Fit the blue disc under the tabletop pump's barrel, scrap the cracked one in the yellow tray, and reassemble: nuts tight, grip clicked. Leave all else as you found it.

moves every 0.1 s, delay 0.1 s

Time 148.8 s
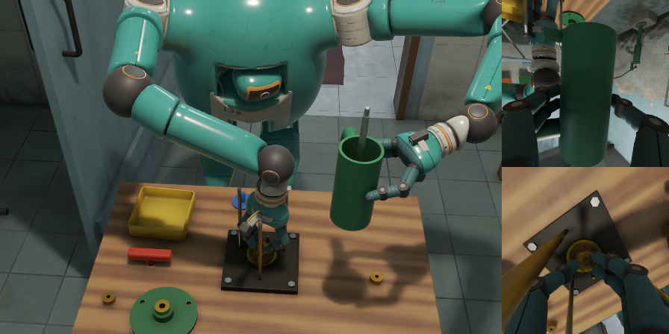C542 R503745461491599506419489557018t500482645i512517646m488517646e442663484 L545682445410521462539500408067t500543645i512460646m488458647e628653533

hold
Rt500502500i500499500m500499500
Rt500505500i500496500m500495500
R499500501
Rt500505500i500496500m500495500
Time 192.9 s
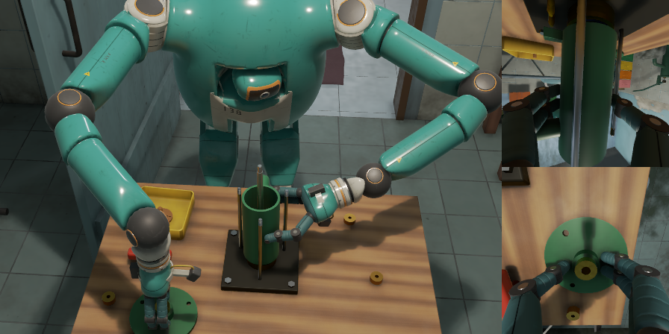C542 R453755429500600500495500400045t500468645i512530646m488531647e411679488 L504728463406524475526500403067t500543645i512460646m488458647e618688515

hold
hold
Rt500505500i500495500m500495500 L501500500
L501504500
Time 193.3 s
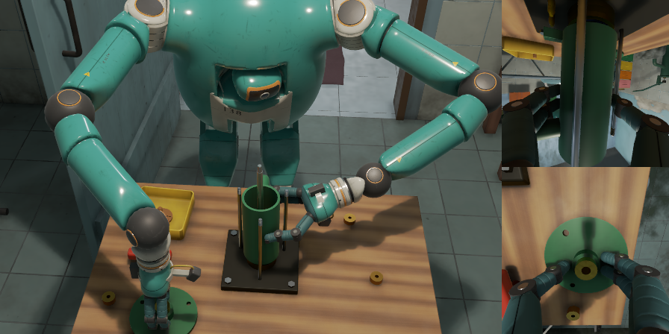C542 R453755429500600500495500400045t500468645i512530646m488530647e411679488 L504728463406524475526500403067t500543645i512460646m488458647e618688515

Rt500505500m500495500 L501506500
Rt500505500i500496500m500495500 L500505501
Rt500499500i500495500m500495500 L500502501
Rt500508498i500494499m500494498 L500499501
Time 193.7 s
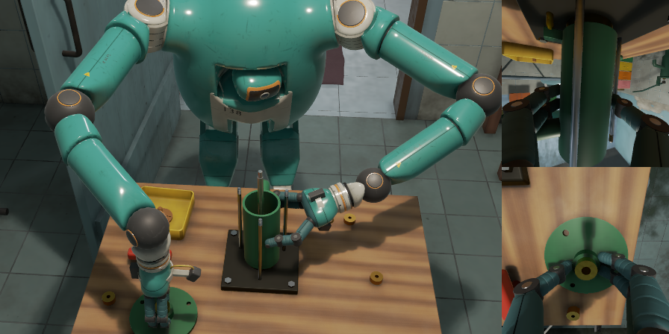C542 R453755429500600500495500400036t500473646i512526646m488526647e411679488 L505731462406524475526500403067t500543645i512460646m488458647e618690515

Rt500525490i500482494m500481493
Rt500539479i500471487m500470487
Rt500539478i500470487m500469487 L500497501
Rt500538479 L500501501
Rt500538480 L500504501
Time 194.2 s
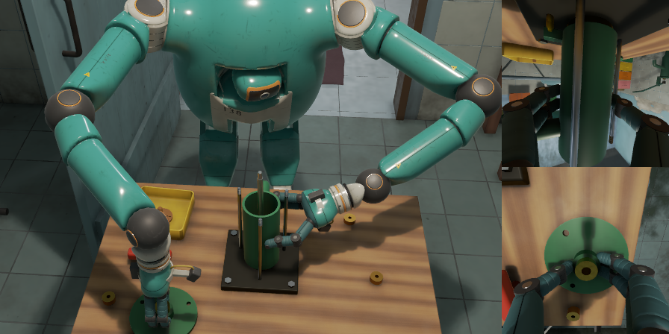C542 R453755429500600500495500400031t500476644i512524646m488524646e411679488 L505732462406524475526500403067t500543645i512460646m488458647e618691515

Rm500469487 L501505501
L501503501
L500501501
L500501501
